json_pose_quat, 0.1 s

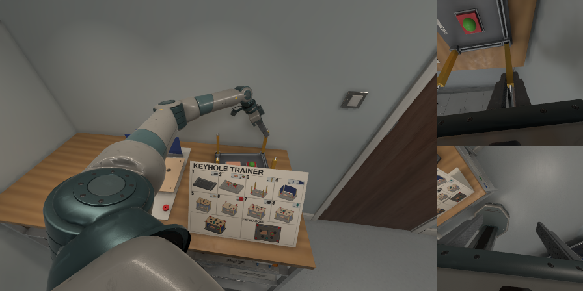R 467 -233 502, 0 0 -100, 0 -100 0, 128. L 782 424 181, 41 -38 -83, 68 73 0, 15. Base. Head 47 41. Camera 113 63 723, 51 56 -66, 74 -68 0
{"right": {"position": [0.467, -0.233, 0.502], "rotation": [0.001, -1.000, 0.000, 0.001], "gripper": 0.128}, "left": {"position": [0.782, 0.424, 0.181], "rotation": [0.271, 0.350, 0.891, -0.105], "gripper": 0.015}, "base": [0.000, 0.000, 0.000], "head": [0.828, 0.715]}

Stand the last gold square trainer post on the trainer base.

{"right": {"rotation": [0.001, -1.000, 0.000, 0.000]}, "left": {"position": [0.782, 0.423, 0.171], "gripper": 0.000}}
